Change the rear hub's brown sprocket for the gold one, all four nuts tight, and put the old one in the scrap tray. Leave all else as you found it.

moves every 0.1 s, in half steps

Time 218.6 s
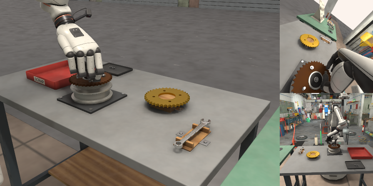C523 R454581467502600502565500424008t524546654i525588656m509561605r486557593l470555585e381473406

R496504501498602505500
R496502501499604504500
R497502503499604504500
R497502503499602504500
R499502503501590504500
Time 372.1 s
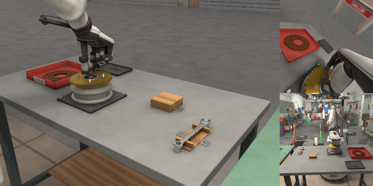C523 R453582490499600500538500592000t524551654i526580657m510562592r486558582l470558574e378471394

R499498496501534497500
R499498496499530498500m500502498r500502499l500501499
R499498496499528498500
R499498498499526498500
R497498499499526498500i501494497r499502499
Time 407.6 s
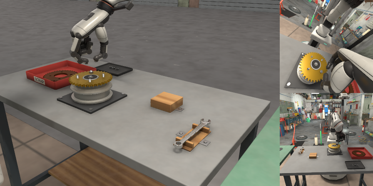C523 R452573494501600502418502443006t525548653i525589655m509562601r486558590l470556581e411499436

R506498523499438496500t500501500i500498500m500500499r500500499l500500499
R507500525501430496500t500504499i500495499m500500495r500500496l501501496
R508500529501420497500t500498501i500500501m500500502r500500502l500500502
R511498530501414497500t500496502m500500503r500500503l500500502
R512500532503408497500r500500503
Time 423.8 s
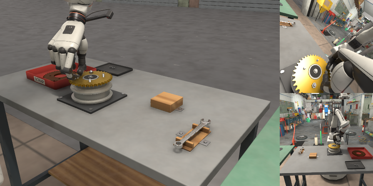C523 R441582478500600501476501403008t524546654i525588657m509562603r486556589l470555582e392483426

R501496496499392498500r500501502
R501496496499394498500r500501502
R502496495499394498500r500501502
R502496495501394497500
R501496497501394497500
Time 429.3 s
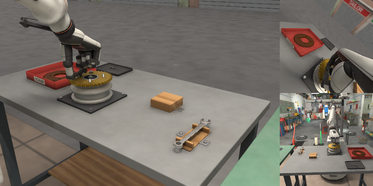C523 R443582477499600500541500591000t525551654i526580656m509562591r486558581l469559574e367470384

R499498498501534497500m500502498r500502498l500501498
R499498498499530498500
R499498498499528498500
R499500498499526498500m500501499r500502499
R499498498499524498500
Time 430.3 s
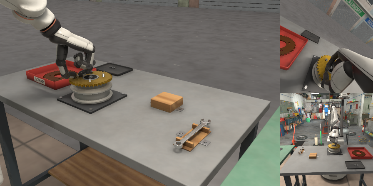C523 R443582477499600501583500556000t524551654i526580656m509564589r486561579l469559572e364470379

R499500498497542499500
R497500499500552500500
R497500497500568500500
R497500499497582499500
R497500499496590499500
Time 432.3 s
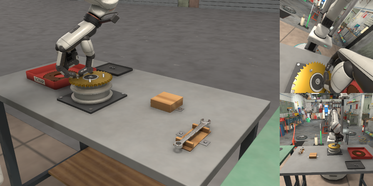C523 R441582478501600499412500453000t524552654i526580657m509564589r486561579l469559572e403487425

R501504497503502501500
R499504498503500501500
Rt501504499
R501502497t500502499i500498499
R501500497t500499500i500501500
R501500497503498501500
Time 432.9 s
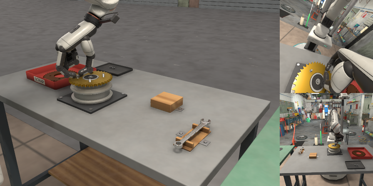C523 R441582478501600499412501453000t524552654i526581657m509564589r486561579l469559572e403487424

R499500498t501497500i500502500
Rt500497500i499502500
R497498499500498500500t500495500i499505500m500500501r500500501l500500501
R497498499500482500500i499506500m500499507r500499502l500499502
R497498499500462500500i499504500m500497511r500497509l501497507
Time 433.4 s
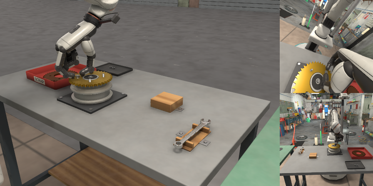C523 R441582478501600500415501448007t524547654i525586657m509564591r486561580l468559573e402487425

R499500496500434500500t500499501m500498511r500498506l501498505
R499500496500408500500m499500508r500496506l501498507
R497498497500394500500m499500503r500499507l501499506
R496498495497392499500m500500503l501499506
R498498494497392499500m500500503l500500503
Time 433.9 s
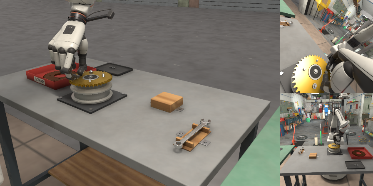C523 R441582478500600502472502404008t524546655i525588657m509562603r486557591l470556583e392483426

R501498496499392498500l500500501
R501496496499392498500
R501496496499392498500r500500501
R502496495499394498500i500499500
R501498496501394497500
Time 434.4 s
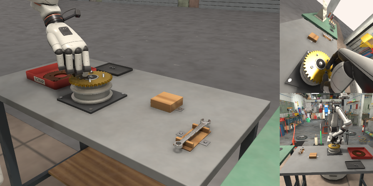C523 R442582477499600500574501433008t524546655i525588657m509561605r486557594l469556584e378473408

R501496497501394497500
R501496497502398499500
R501498497502404499500
R501498497504408499500
R502498499504422499500
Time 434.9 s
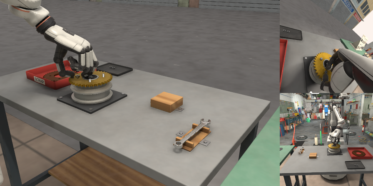C523 R442582477499600499598501521008t524546655i525588657m509561605r486557594l469556584e368470384

R501498497504436499500
R501498497504448501500
R502496499504458501500
R502496499504464499500
R502498499502468499500
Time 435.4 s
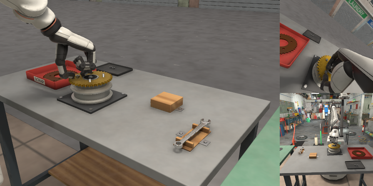C523 R442581477500600500579500562008t524546655i525588657m509562605r486557594l469556584e364470379

R502498499503470501500
R502498499503474501500
R502498499503474501500
R502498499503472501500
R503498501501470502500
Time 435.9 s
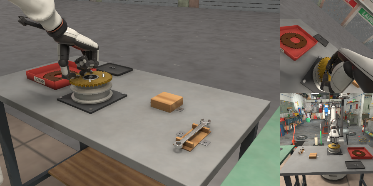C523 R443581477501600500556500583008t524546655i525588657m509562605r486557594l469556584e364470381

R500500500501466502500
R500500500503462501500
R500498500503458501500
R501498502501450502500
R501500502501444502500
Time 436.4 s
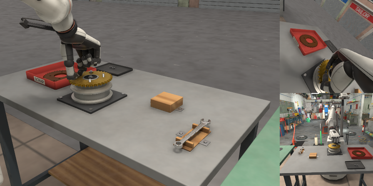C523 R443581477501600500520500598008t524546655i525588657m509562605r486557594l469556584e369470386

R501500502501438502500
R501500502501424502500
R501500502499412503500
R498500501499406503500
R498500501499404504500
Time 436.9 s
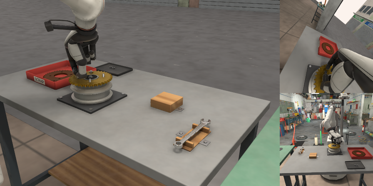C523 R443581478502600501456500590008t524546655i525588657m509562605r486557594l469556584e387473398

R497502499498420505500
R499502498495444504500
R499500498497472503500
R499500498497490503500
hold
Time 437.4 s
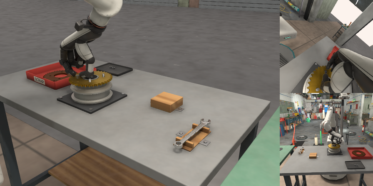C523 R443581479501600501415500553008t524546655i525588657m509562605r486557594l469556584e397477407

hold
hold
Ri500499500
R499500498500502500500t501505500i501494500
R499502498
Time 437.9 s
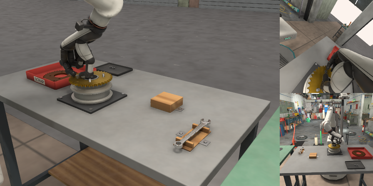C523 R442582479500600500416500554004t524548655i525585657m509562605r486557594l469556584e398478407

Ri500494500
Rt500503500i501494500
R499500498500502500500t500498500i500499500
R499500498500506500500t500500498i501498498m500500499r500500499l501500499
R501500497500520500500t500503498i500496497m500500496r500500496l501501497
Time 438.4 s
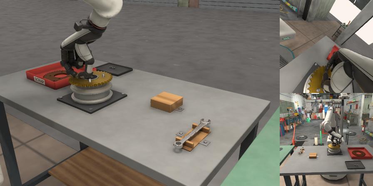C523 R442582479500600500418500557001t525550654i526581657m509562605r486557593l470556584e397477407

R501500497502540499500t501505498i501494497m500500495l501501496
R501498496501566497500t500504498m500500495r500500496
R502496495501588497500t500505499i501494498m500500495r500500496l501501497
R502498495502592499500m500500496r500500496l501501497
R500498494502588499500m500500496r499500496l500501497
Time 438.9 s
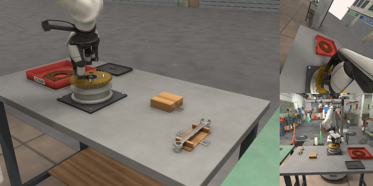C523 R443582478499600499474501597000t524551654i526580656m509562597r486557587l470557578e384472396

R500498494503580497500t501505498m500500496r499501496l500500497
R501498496502572495500m500500496r500501496l500500497
R499498496501562496500m500500496r500501496l500501497
R499498496501554497500m500501496r500501497l500501497
R499498496501546497500
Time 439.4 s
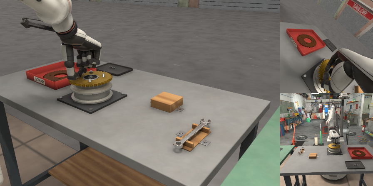C523 R443582477499600500535500594000t525551654i526580657m509563590r486558581l469559574e369470385

R499500496501538497500m500502498r499502498l500501498
R499500496499534498500
R499500496499530498500
R497498499499526498500
R497500499499526498500r500502499
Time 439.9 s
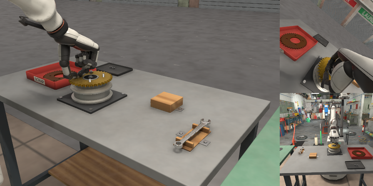C523 R443582477499600501561500579000t524552654i526580657m509564589r485560580l469560572e364470381

R499500498499526498500
R499500498499524498500
R499500498499526498500
R499500498500528500500
R497500499500530500500
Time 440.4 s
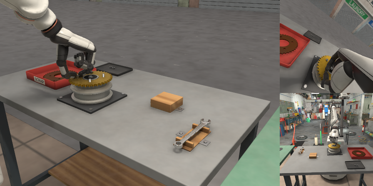C523 R443582477499600502579500561000t524552654i526580657m509564589r486561579l469560572e364470379

R497500497497534499500
R497502497497544499500
R499502498497552499500
R499502498497568499500
R497502499498582501500i501493497
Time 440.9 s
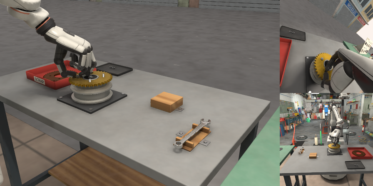C523 R442582477500600502599500514000t525552654i526580657m509564589r486561579l469560572e367470383

R497502499498590501500
R496502499497596499500
R496502499496604499500
R496502501496606501500
R496504501497606503500
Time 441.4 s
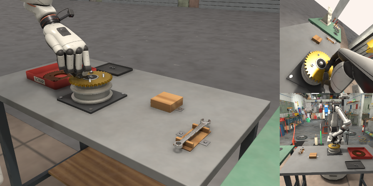C523 R441582477502600502569500427000t524551654i526579657m509564589r486561579l469560572e377473407

R497504503499608504500
R499504503499608504500
R499504503499608503500
R499504504499608503500
R501504504501608504500
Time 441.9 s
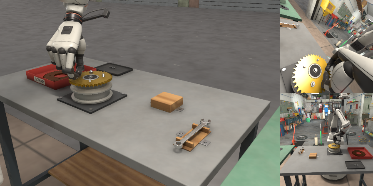C523 R441582478502600500473501404000t524551654i526579657m509564589r486561579l469560572e392483426

R501504504501606504500
R503502501501606504500
R503502501503588503500
R504502499503562503500
R502502499503534503500
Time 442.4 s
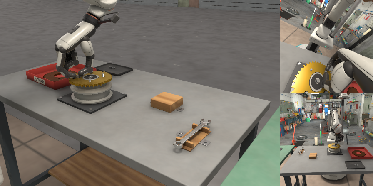C523 R441582478501600499413500451000t524551654i526579657m509564589r486561579l469560572e402487425

R501502497503512503500
hold
hold
R501500497t501503499i501496498
R501498497502498499500t500501500i500499500
Rt500499500i500501500
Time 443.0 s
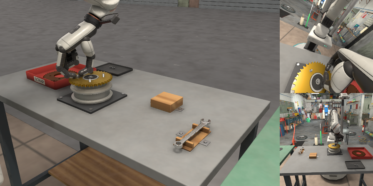C523 R441582478501600500412501453000t524551654i526580657m509564589r486561579l469560572e403487424

Rt500498500i500502500
Rt500497500i500502500
R499498498501494502500t500496500i500503500
R499498498501478502500t500495500i499507499m500499505r500498503l501498503
R497498499500456500500t500498500m500499508r500498505l500498505
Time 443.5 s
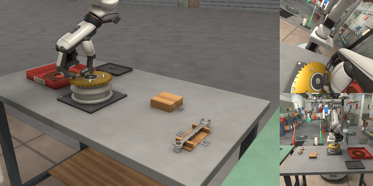C523 R441582478500600501416500446006t524547654i526584657m509564590r486561580l469559573e403487425

R497500497499428498500t500499501i499503500m500499508r500497510l501497508
R496500495500406500500m500500509l501498507
R496498495500394500500m500500503r500500505l501500504
R499498496499392498500m500500503r500500503l501500502
R499498496497392497500m500500503r500500503l500500503
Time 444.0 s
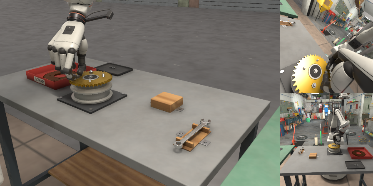C523 R441582478500600502486502401008t524546655i525588657m509563600r486558590l469557581e392483425

R501498496497392497500
R501498496499394498500m500500503r500499502
R501496496499392498500m499500502r500499502l501499501
R502496495501392497500m499499502
R502498495502394499500
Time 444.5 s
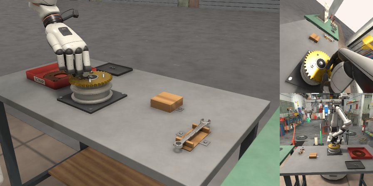C523 R441582477500600500570501429008t524546655i525588657m509562604r486557594l470555584e378473407

R501496496502394499500m500500501
R502498499501400497500
R502498499502406499500
R501498497502410499500
R501498497504426499500
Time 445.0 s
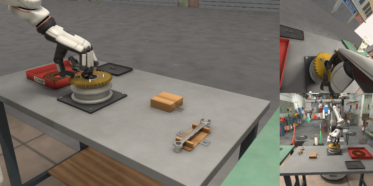C523 R442582477499600499597501525007t524546655i525588657m509562605r486557594l470555585e368470384

R499498498504440499500
R500498500504452501500i500500499
R502498499504460501500
R504498499504464501500
R502498499502470499500
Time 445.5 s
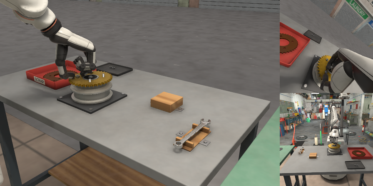C523 R442582477500600500575500566007t524546655i525588656m509562605r486557594l470555585e364470379

R502498499502472499500
R502498499503474501500
R502498499503474501500
R501498502501472502500
R501498502501470502500
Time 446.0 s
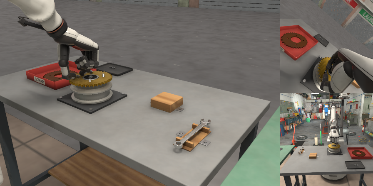C523 R443581477501600500557500582007t524546655i525588656m509562605r486557594l470555585e364470381

R500500500501466502500
R500500500503462501500
R500498500503456501500
R502498499501450502500
R503498501501442502500
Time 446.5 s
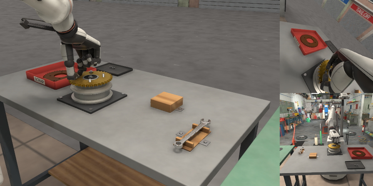C523 R443581477501600500519500598007t524546655i525588656m509562605r486557594l470555585e370470386

R501500502501434502500
R499502503501422502500
R498502501499412503500
R498502501497402503500
R498500501497404503500
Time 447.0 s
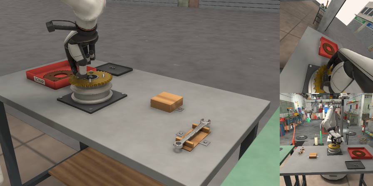C523 R443581478503600501444501583007t524546655i525588656m509562605r486557594l470555585e388473399

R499502498498424505500
R499502498498448505500
R499500498497476503500
hold
hold
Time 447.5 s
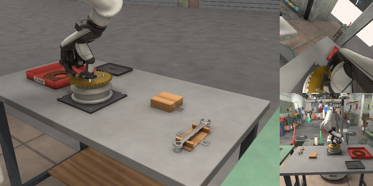C523 R443582479501600501415500553007t524546655i525588656m509562605r486557594l470555585e397477407

hold
hold
R499502496t500502500i500499501
Rt500505500i500496501
R497502499500502500500
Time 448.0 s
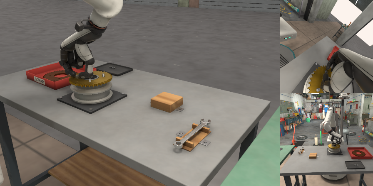C523 R442582478500600500416500554004t524549655i525586657m509562605r486557594l470555585e398478407

Rt500504500i500495500
R499500498i501495500
R499500498500504500500t500498500i501495500
R499500498500520500500t500497500i500495500
R501500497500540500500t500500499i500499499
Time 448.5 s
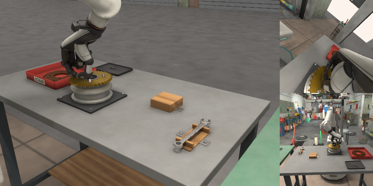C523 R442582479500600500422500563001t524548655i526580657m509562605r486557594l470555585e396477406

R502500495499568498500t501504498i500498498m500500498r500500498l500501498
R502500495501588497500t501507498i501496498m500499495r500500496l501500496
R502498495503592497500t501506498i501495498r500500496l501501496
R502496493503590497500m500500495r500500496l501501496
R500498494501578497500m500500495r500500496l501501496
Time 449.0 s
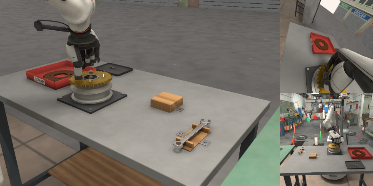C523 R443582478499600499490501600000t524551654i526580656m509561599r486557589l470556580e380471393

R501498496501570497500r500500496
R499498496503562497500m500500496r500501496l500501497
R499498496502554495500m500500496r500501496l500501497
R499498496501546496500
R499498496499538498500m500501496r499501496l500501497
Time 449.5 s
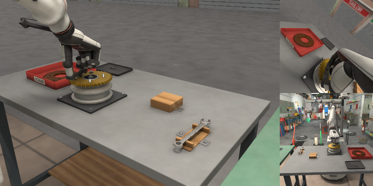C523 R443582477499600500542500591000t525552654i526580656m509561593r486558583l470558575e367470384

R499498498499532498500
R499500498499530498500
R499500498501528497500m500502498r500502498l500501499
R499500498501526497500
R499500498499524498500
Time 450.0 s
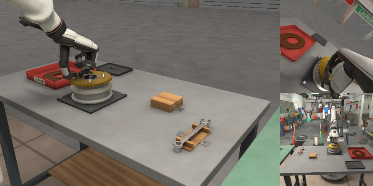C523 R443582477500600501565499576000t525552654i526580656m509564589r486560580l469559572e364470380

R497498499500524500500
R499498498500526500500i501494497r499502499
R499500498498528501500
R497500499497532499500
R497500499499536498500
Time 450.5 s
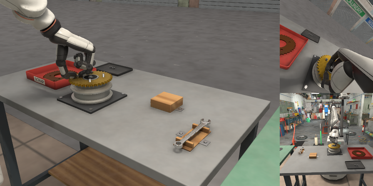C523 R442582477500600501583500556000t524552654i526580656m509564589r485561579l469559572e364470379

R497500497500542500500
R499500496500550500500
R497500499497568499500
R497500499497584499500
R497500499498594501500
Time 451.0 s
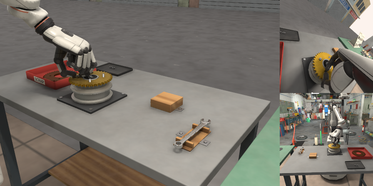C523 R442582477500600502600500497000t525551654i526579656m509564589r485561579l469559572e369470386

R496502499498598501500
R496502499496602501500
R496502501497604503500
R496504501497608503500
R497504503497610503500
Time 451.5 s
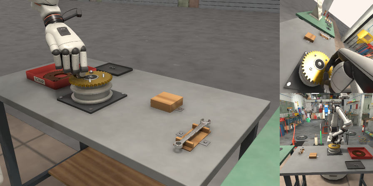C523 R441582477502600501552500415000t524551654i526579656m509564589r485561579l469559572e380475412

R497504503499608504500t501506498
R499504503501608504500
R499504503499606504500
R501504504499608504500
R501504504501608504500
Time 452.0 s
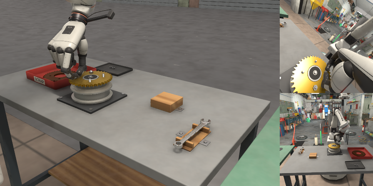C523 R441582478502600499454500411000t524552654i526580656m509564589r485561579l469559572e395485427

R503504501503604503500
R502502499503586503500
R502502499503564503500
R502502499505536502500
hold
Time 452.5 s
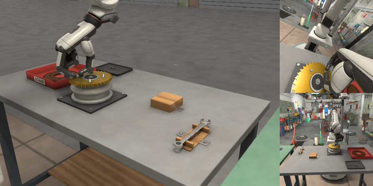C523 R441582478502600499412501453000t524552654i526580656m509564589r485561579l469559572e403487425

hold
R501500497t501504499i500495499
Rt500502499i500498499
R501500497503498501500t500499500i500501500
hold
Rt500497500i500502500
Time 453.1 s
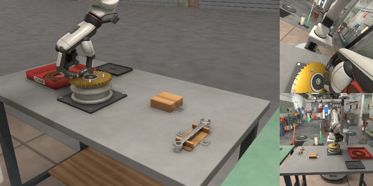C523 R441582478501600500412501453000t524551654i526581656m509564589r485561579l469559572e403486424

R497498499501494502500t500497500i500503500
R497498499501478502500t500495500i499505500
R497498499500456500500m500499505r500498503l501498503
R497498497500428500500i500503500m500499508r500498505l501497504
R497498497500404500500t501499501i500502501m500499508r500497510l501497508
